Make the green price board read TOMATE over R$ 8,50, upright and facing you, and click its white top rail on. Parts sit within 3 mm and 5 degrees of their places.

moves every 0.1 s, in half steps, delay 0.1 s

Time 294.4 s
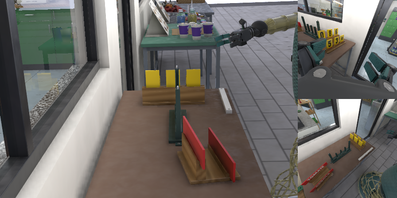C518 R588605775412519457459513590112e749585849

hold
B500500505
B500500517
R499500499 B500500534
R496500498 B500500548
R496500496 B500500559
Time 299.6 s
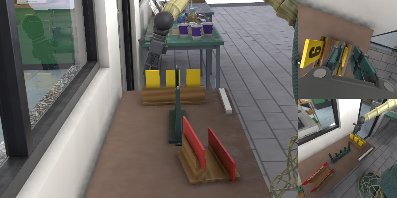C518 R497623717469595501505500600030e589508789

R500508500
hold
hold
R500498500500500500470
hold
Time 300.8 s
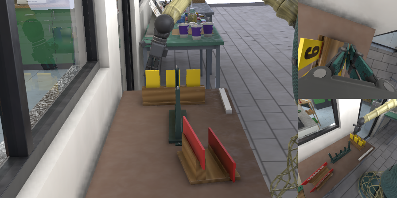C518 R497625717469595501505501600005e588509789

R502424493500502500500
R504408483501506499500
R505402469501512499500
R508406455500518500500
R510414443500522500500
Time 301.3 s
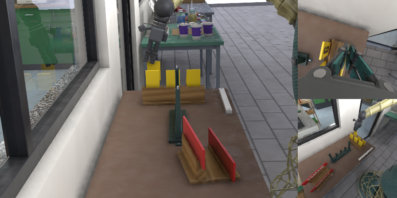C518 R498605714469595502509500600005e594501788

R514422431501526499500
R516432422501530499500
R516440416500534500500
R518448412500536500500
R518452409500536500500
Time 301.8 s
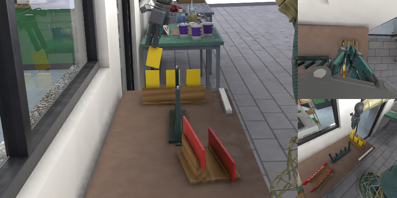C518 R502584695471595510535501594005e597487769

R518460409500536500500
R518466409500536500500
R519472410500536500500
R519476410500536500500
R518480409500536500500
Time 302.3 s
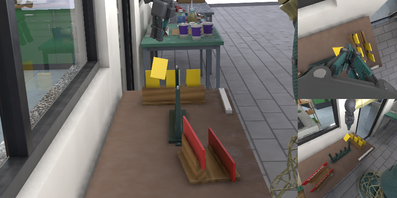C518 R507574670476595519565501576000e596479742

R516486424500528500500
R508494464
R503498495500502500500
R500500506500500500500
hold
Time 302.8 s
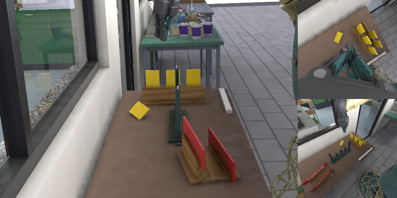C518 R510571655481595524579500562000e596478727

hold
hold
R494520502495504497540
R487544503491506492540
R477570504485508489540
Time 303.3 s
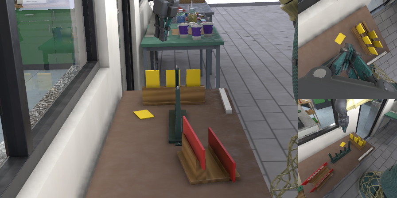C518 R510572655482596523579501561003e595479727

R473586505481512488540
R473594505480514486534
R473596505478512487500
R473598505478512487500
R471596507477512489500
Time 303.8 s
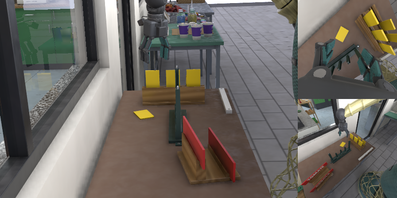C518 R503595656495600507585500552077e580494735

R471596504477512489500
R473596505477514489500
R473596505478512490500
R473590505476512492500
R479578503481510493500
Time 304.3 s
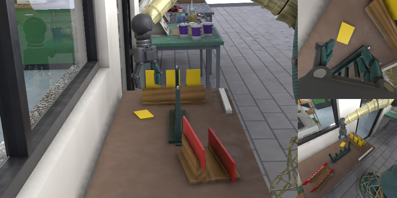C518 R495622658506599487591500542077e566515745

R481566503483508496500
R487548501487506498500
R491534502492506497500
R493522501493504498500
R497514500
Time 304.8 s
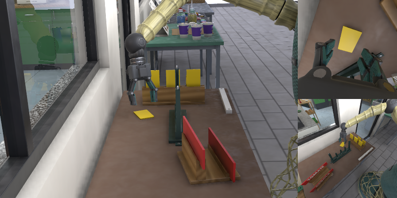C518 R490638659510596473594500535077e560531751

R500508500
R500504500
R500502500
hold
hold
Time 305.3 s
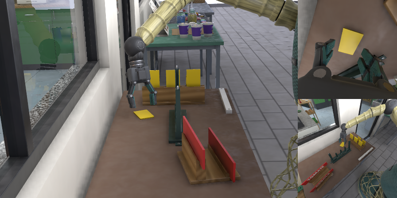C518 R489641659510595471594501534077e559533752

hold
R501510499
R501522499
R501526499
R499524499
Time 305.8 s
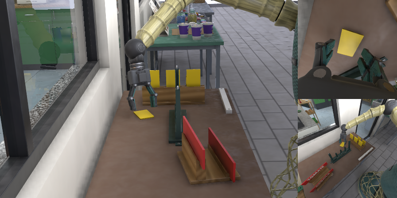C518 R489644659510595471594501534077e559534752

R501520499
R501516499e498504494
Re499500496
hold
hold
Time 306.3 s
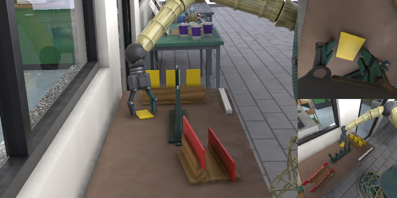C518 R489648658510595471594501534077e558536751

hold
R500500500500500500460
R500500500500500500460
R500500500500500500460
R500500500500500500460
R501502499500500500490
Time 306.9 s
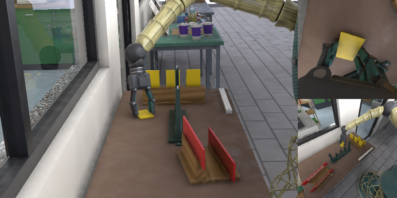C518 R489648659510595471594501534058e558536751

R501500499500500500490
R501488499500500500490
R500464500
R500434506503496500500
R502410511507486502500
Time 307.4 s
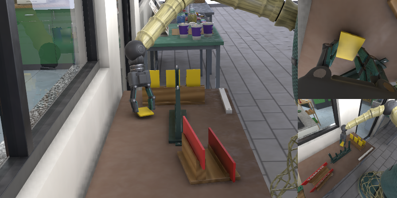C518 R489643659510595471594501535058e559535752

R502404517511478503500
R503414524515472505500
R504428526518468508500
R505442527516468509500
R505450527515466511500
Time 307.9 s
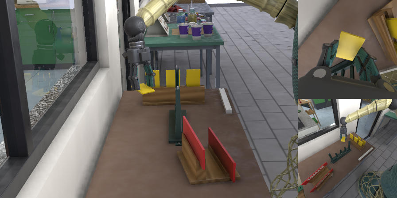C518 R490620665509598485583501556058e564521752

R504458529515466511500
R503464527516468512500e522460494
R503468527515468514500e523462498
R504470526513468515500e525466507
R504474529510466515500e525468513
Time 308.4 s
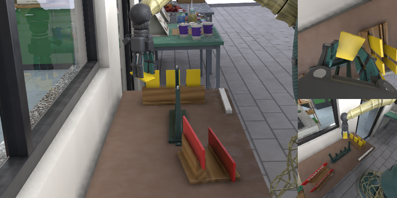C518 R492610672499600500562500579058e570511752

R504476529510466515500e524470518
R505478527509468516500e524472524
R504480526507468517500
R504482526507468517500
R503484527507468517500
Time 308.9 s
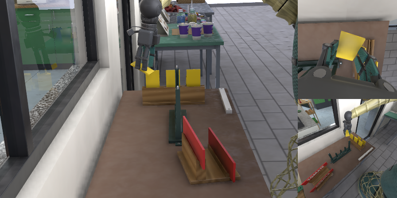C518 R493604680483598506534500594058e577503758

R504486526505468517500
R504486526502468517500
R504488526502468517500
R504490526500468518500
R504490526499468520500
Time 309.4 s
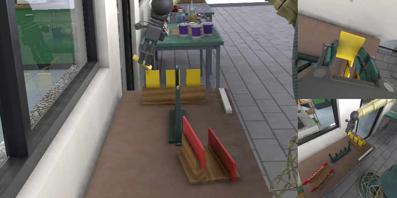C518 R493601687465594502504500600058e585499768

R504492526499466520500
R504494526498466518500
R504496526496468517500
R506496524495468518500
R506498524493468517500
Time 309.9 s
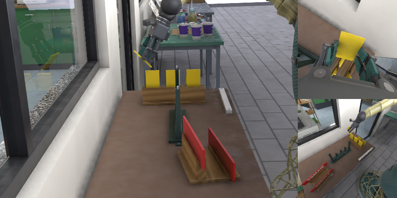C518 R494599694451586487473500596058e592500785

R504498526492468518500
R504502526491468516500
R506502524491466516500
R506504524491466516500
R506506524489466515500
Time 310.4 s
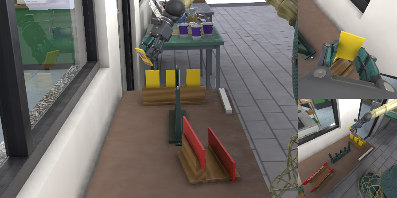C518 R496599701445575464445499583058e600510805

R504508523486468515500
R504508523485468513500
R507512523484466512500
R507512523484466512500
R504514523485470510500
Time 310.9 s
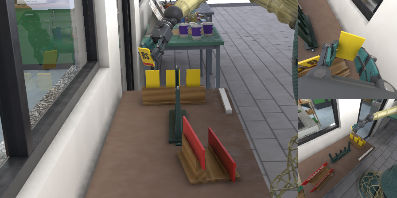C518 R497602708451563440422499563058e606533824

R504516520485472508500
R505518517485472508500
R506520519484472506500
R507522520484472506500
R507528520484472506500
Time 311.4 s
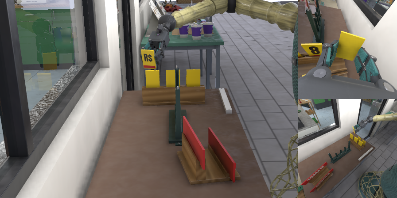C518 R499606714465551421408500540058e610563836

R504536520481470506500
R506546522480468504500
R507560523481468503500
R506568519483472502500
R504566510487480501500e491574487
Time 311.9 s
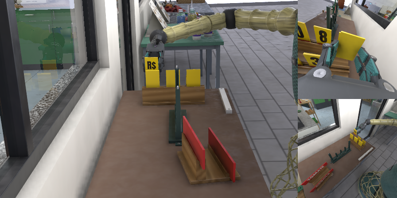C518 R500619721488536407401499513058e610585837

R504556504494490500500e496562490
R504542502499496501500e500540494
R501524499500498500500e499520496
R500516497e500516497
R499510499e500516497
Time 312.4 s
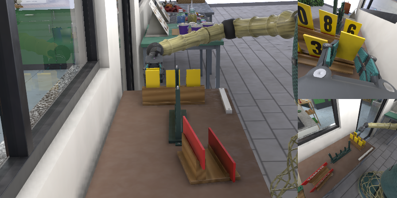C518 R501631722495531405400500506058e609598834

R501506499e500516497
Re501512499
hold
R499498499499500501500
R500498500
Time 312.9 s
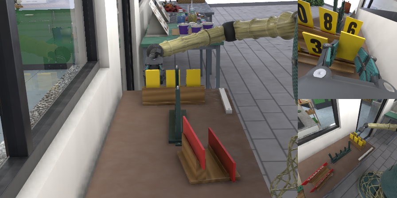C518 R501632722495531405400500505058e609602834

hold
R501502499
R501510499
R501516499497500500500
R501518499
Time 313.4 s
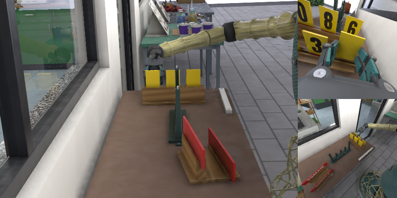C518 R501633723495531405400499505058e609603834

R501518499
R501516499
R501516499
R500516500
R499512499
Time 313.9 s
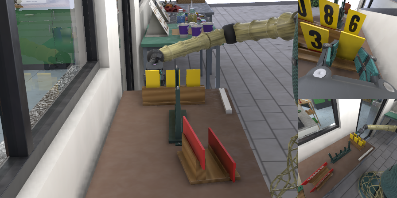C518 R501638723495530405400499505058e610605833

hold
R501500499
hold
hold
R501500499500500500519
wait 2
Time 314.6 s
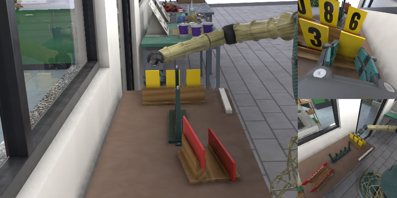C518 R501639723495530405400499506058e610606833

hold
hold
hold
hold
hold
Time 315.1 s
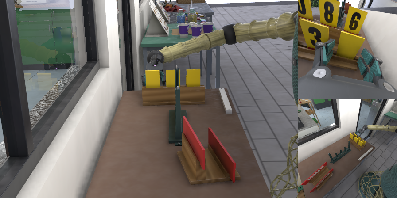C518 R501639723495530405400499506077e610606833

R500490500
R500470503
R500450506
R500438506
R501436507
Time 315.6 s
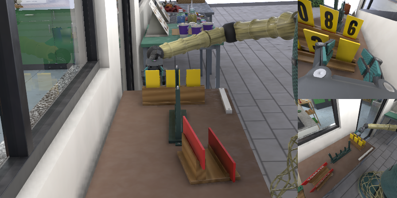C518 R501632724495530405400499506077e610603834

R501440507
R500448506
R500462503
R501478501
R500492500
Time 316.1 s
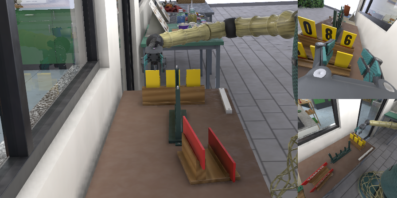C518 R501619725494530405400499506077e611597836

hold
hold
hold
hold
R500496497503508500460
R500494494506516500460
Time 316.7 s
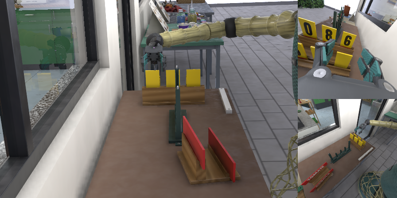C518 R501618725495530405400499505077e611597836

R502492493510524499460
R500494492513532499471
R500496492513534499500
R500496492513536499500
R502496490513536497500
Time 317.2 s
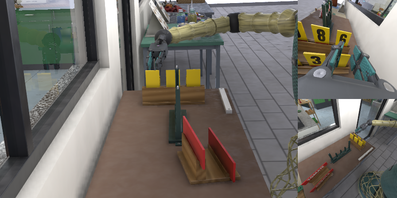C518 R501617724473538412404499529030e617590840

R502496490512534495500
R502496493510532496500
R502498493510528496500
R502498493509526495500
R500498494509526495500e493440493
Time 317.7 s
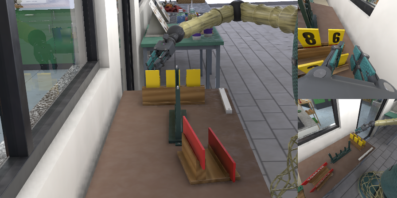C518 R501617722449547428417497556030e620574842

R500498494509524495500e489468491
R502498493507526493500
R500498494509530492500
R500498492509534492500
R499498490509536492500
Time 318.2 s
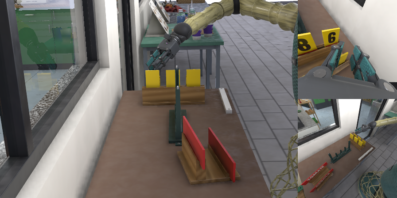C518 R501616720437555446434497575030e617565840

R500496492508536491500
R502498493508536491500
R502500493508536491500
R502502490506536489500
R502500490505536488500
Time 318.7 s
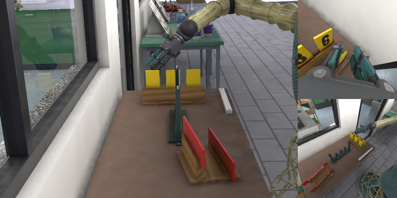C518 R502616718428563472461496592030e608564834

R502500490505536488500
R503502492505536488500
R503502492505532488500
R502502493503528489500e461492465
R503502495502522490500
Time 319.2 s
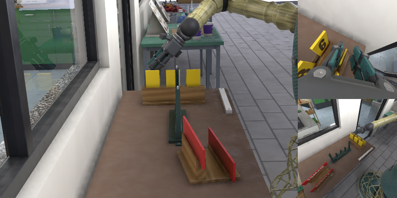C518 R502616716430572498492495600030e595559824

R502504496502516493500
R500502497500510497500
hold
R500502500501502499500
hold
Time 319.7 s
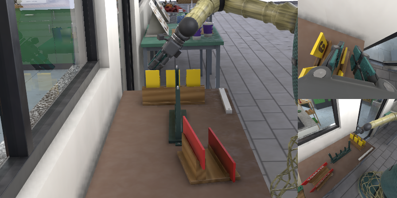C518 R503617715434575507505495600030e590558820

hold
hold
R501512499
R501526499
R501532499501500499500
